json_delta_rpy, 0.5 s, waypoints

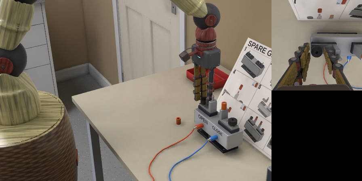R 643 57 128, 0 0 -100, 39 -92 0, 34. Base. Camera 308 -1229 871, 7 88 -47, 99 -11 -5

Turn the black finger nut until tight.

{"arm": {"position": {"x": -0.1, "y": -0.7, "z": 0.4}, "rotation": {"roll": 0.4, "pitch": 0.1, "yaw": 61.6}}, "base": {"forward": 0.1, "left": 0.2, "turn_left": 0.0}}
